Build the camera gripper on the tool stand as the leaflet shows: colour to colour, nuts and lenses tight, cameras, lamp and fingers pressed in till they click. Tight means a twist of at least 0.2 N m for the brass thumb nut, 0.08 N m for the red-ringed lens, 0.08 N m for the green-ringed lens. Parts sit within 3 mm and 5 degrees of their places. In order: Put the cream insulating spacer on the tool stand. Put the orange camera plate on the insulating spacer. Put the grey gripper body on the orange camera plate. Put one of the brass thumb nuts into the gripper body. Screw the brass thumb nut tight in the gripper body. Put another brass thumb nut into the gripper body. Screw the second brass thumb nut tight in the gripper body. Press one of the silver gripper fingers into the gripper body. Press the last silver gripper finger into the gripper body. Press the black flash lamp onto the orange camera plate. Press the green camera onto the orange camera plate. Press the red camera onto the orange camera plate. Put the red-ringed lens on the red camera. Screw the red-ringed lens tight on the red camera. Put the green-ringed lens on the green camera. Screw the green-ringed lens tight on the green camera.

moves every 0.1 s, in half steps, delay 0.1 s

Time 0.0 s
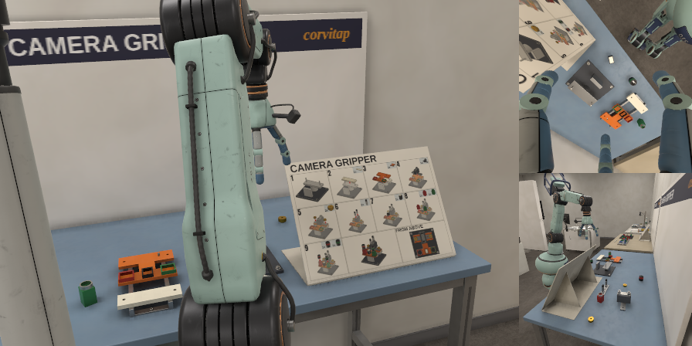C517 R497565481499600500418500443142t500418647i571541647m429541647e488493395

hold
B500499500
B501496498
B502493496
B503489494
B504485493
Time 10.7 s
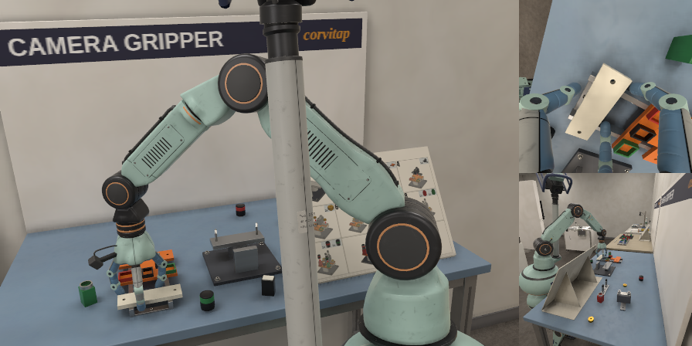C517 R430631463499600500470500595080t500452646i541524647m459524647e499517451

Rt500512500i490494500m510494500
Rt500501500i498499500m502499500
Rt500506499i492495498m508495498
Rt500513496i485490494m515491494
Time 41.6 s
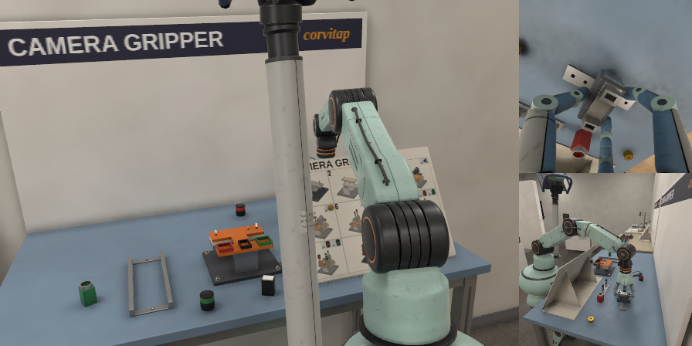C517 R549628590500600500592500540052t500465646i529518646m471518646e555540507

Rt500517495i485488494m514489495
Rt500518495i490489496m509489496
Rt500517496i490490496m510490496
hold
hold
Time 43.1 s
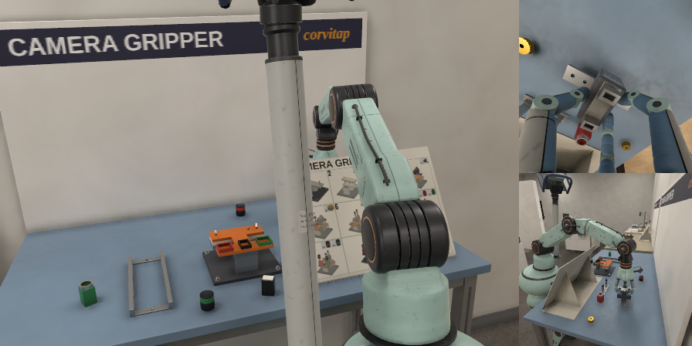C517 R549621590500600500592500540040t500466647i519516644m480516644e555538506

hold
Ri495488496m505488496
hold
R499494498
R497488495500496500500
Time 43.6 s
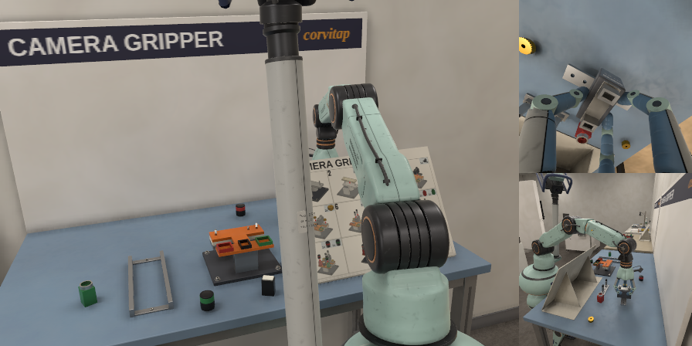C517 R549620590500600500592500540040t500465647i520515644m480515644e555538506

R489482489500486500500
R479474477500474500500i491491495m509491495
R467468463498460501500
R454462454498446501500
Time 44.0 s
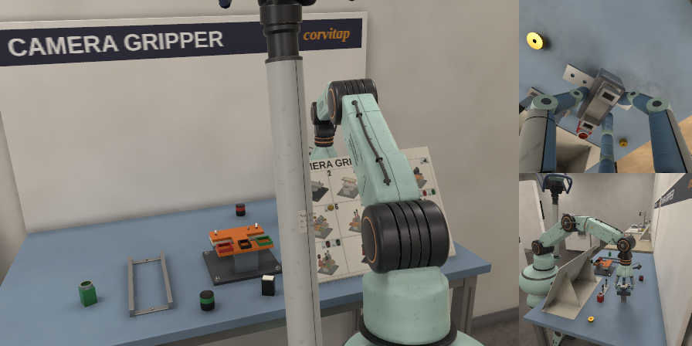C517 R546616587500600500585500553040t500465647i519516644m481516644e553531502

R446460446500436500500
R442456437500428500500
R439460434498426501500
R437466434498424499500
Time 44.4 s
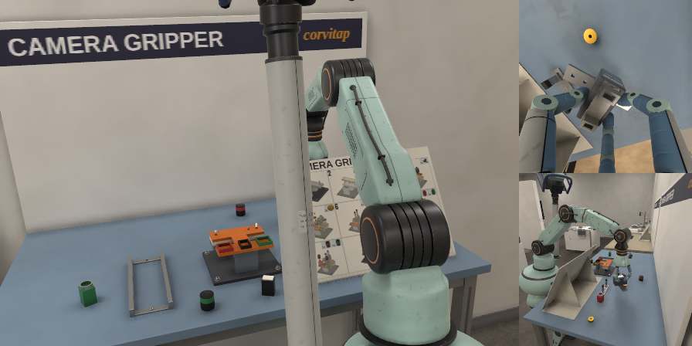C517 R534608574500600501549499587039t500465647i518516643m482516644e548518491

R437474436498424499500
R439478436498424501500
R439482434498424501500
R439482436498426499500
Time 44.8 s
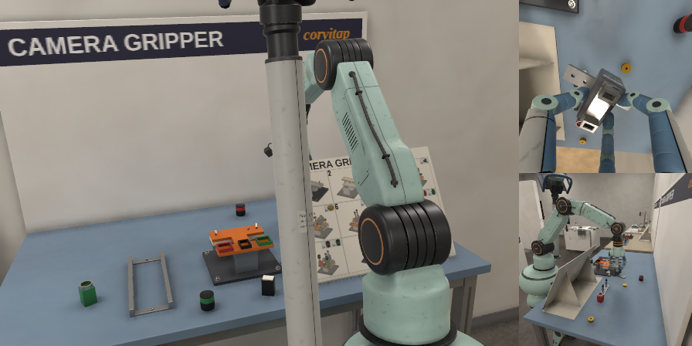C517 R521603560500600501494499600039t500465647i518516643m482516643e544509481

R437482436498426499500
R437484436498424499500
R439486436498426499500
R439486436498426501500
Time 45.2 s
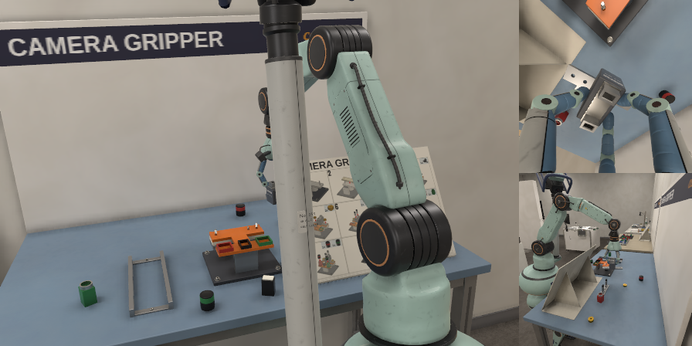C517 R507600546501600501440500580039t500465647i518516643m482516643e540504472

R439486436498424501500
R439490436498426499500
R437496436498426499500
R439500436496426499500
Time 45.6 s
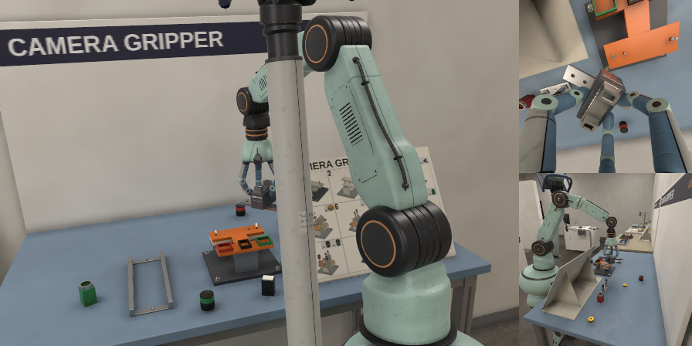C517 R494598531502600501406501535039t500465647i518516643m482516643e538501465

R445502442496432499500
R450504447498440499500
R457506458498450501500
R468510467498460501500
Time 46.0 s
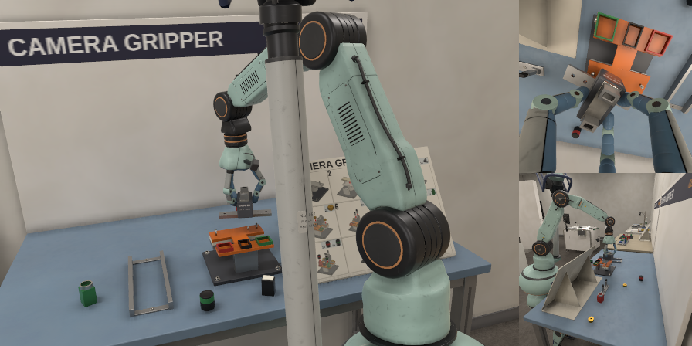C517 R482600519502600501401502487039t500465647i518516643m482516643e535500461

R480512479500474500500
R491510490500488500500
R497506497
R500502500
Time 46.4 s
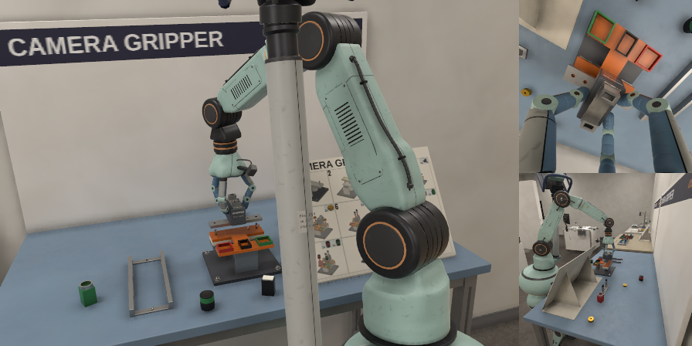C517 R478602515502600501405502470039t500465647i518516643m482516643e533500461

hold
hold
R500502500
R500506500
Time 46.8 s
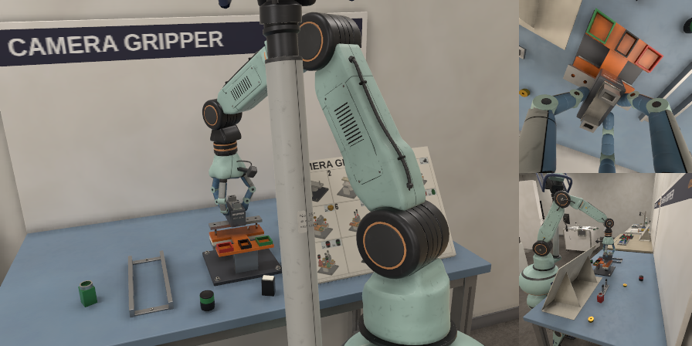C517 R478603515502600501404502471039t500465647i518516643m482516643e533501462

R500508500
R500508500
R502506499
R500506500
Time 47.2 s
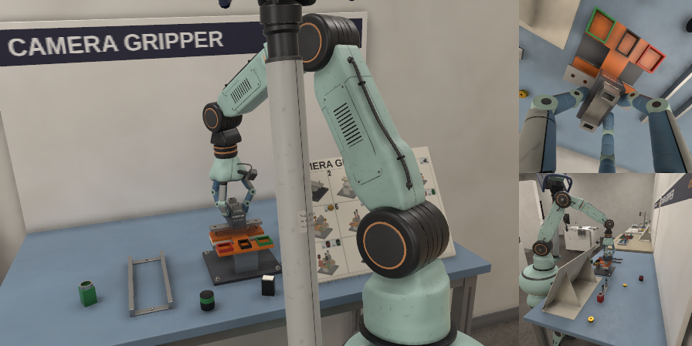C517 R478605515502600501404502471039t500465647i518516643m482516643e532501462

hold
hold
hold
R499502498
R499508498502500499500
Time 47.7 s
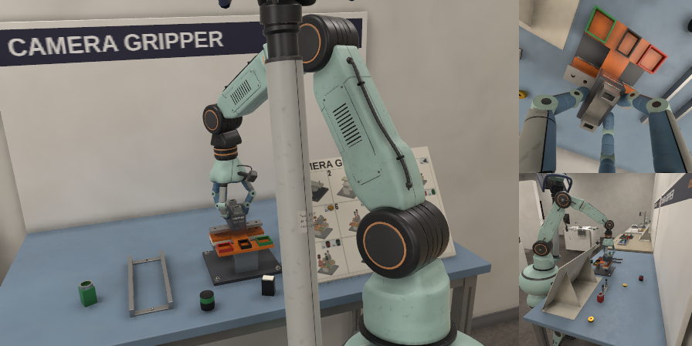C517 R478606515502600501404502471039t500465647i517516643m482516643e532501462

R500510500
R500510500
hold
Ri495491497m506490497
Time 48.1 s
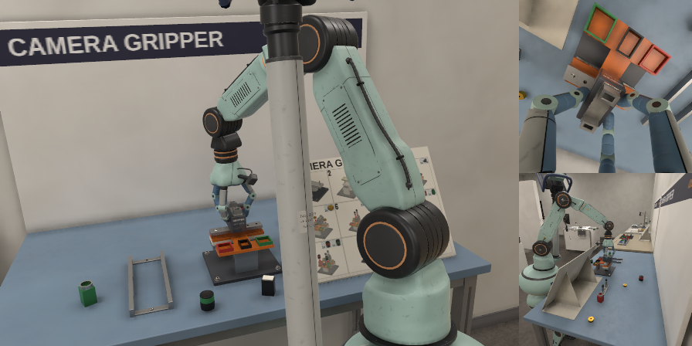C517 R478607515502600502404503471038t500465646i517516643m483516643e532502463

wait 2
R500504500
R501502502500500500500
R499500502
R498502501
R499502498
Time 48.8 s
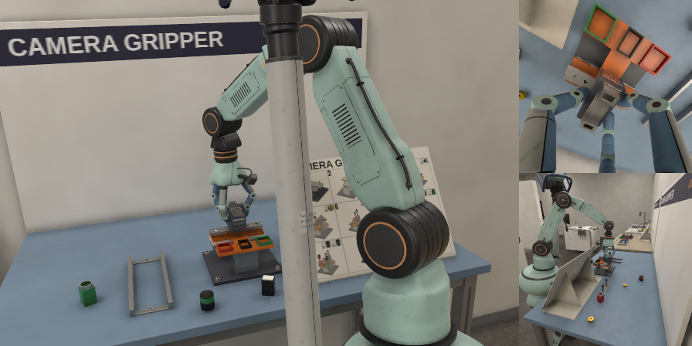C517 R478607515502600502404503471038t500465646i517516643m483516643e532502463

R499502496
R501502498
hold
R500502500
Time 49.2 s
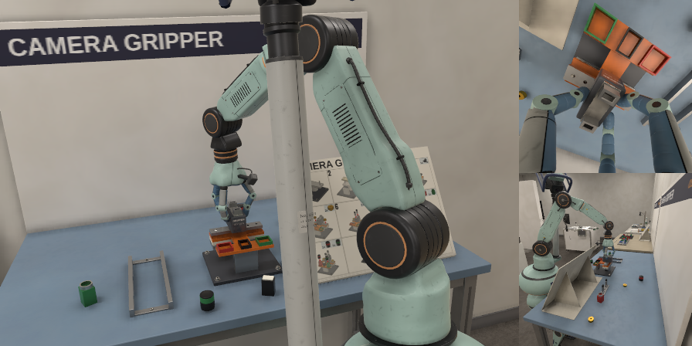C517 R479607515502600502404503471038t500465646i517516643m483516643e532501462

hold
R500504500i495489497m505489496
R500508500
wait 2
R501504502
R501502504
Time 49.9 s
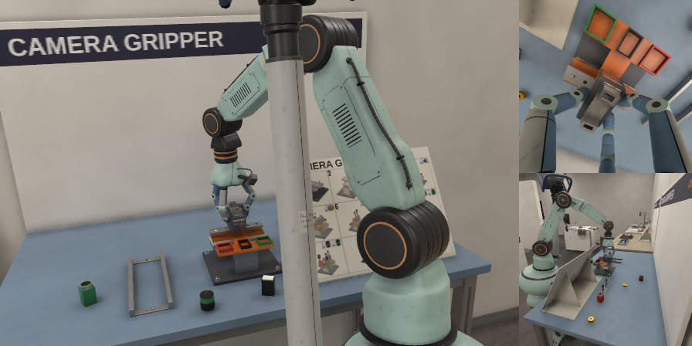C517 R478607515502600502404503471038t500465646i517516643m483516643e532502463

R499502502
R498502501
R498502499
R499502496
R501502498
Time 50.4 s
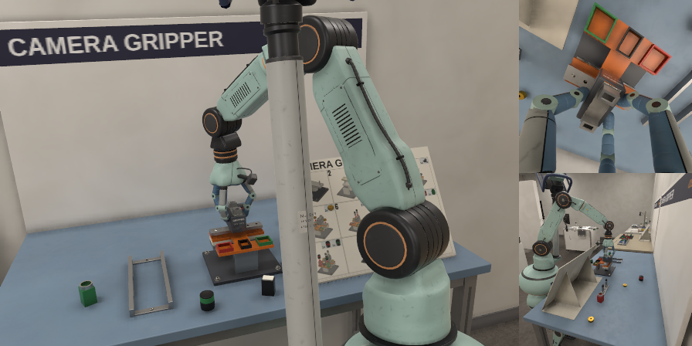C517 R478607515503600502404503471038t500465646i517515643m483516643e532502463

R502502499
hold
R501502502
R499504502
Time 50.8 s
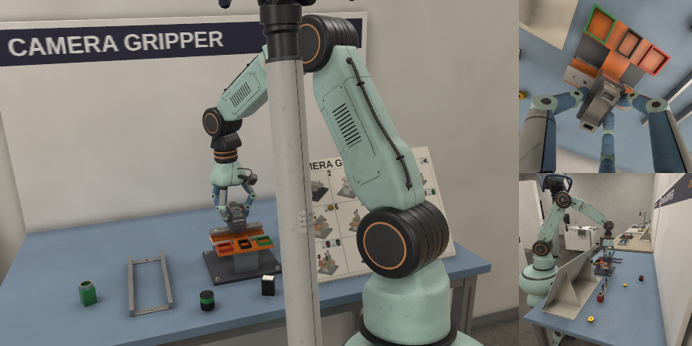C517 R478607515502600502404503471038t500465646i517516643m483516643e532501463

R500508500
R500508500
hold
Ri496489497m504489497
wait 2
R501504502
R501502504
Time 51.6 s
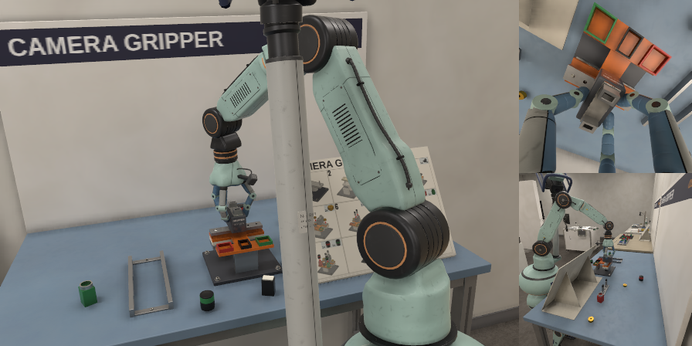C517 R478607515502600502404503471038t500465646i517515643m483516643e532502463

R499502502
R496502501
R497502497
R498502494
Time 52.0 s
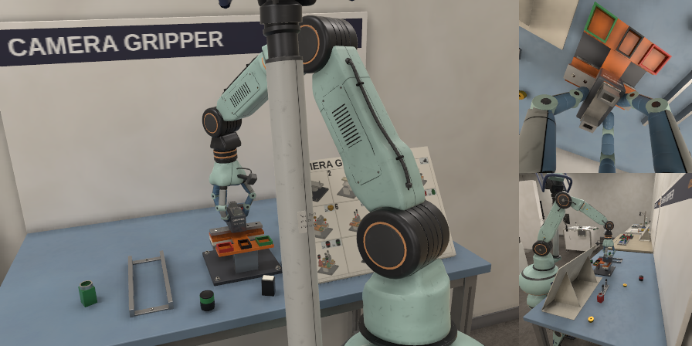C517 R478607515503600502404503471038t500465646i517515643m483515643e532502463

R501502498
R504502499
R502502501
R501502502499500498500
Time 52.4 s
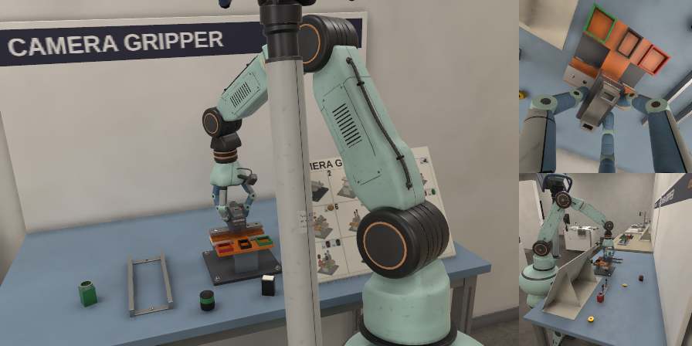C517 R479607515502600502404503471038t500465646i517515643m483515643e532502463

R499500502
R498502501
hold
Ri496489497m504488497
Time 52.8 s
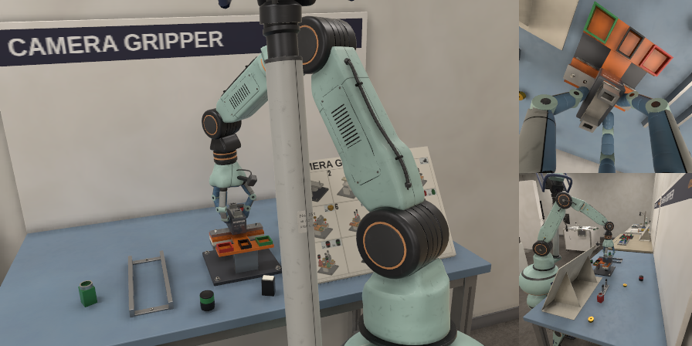C517 R478609515503600502404503471038t500465646i517515643m483515643e531502463

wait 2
R500500500t500509497i498495498m502495498
Rt500501500i499500500m500500499
R500498500t500498500i502501500m498501500
R500494500t500496500i504502500m496502500
R500488500t500490500i515506502m485506502
R500480500t500489499i521507502m480507502
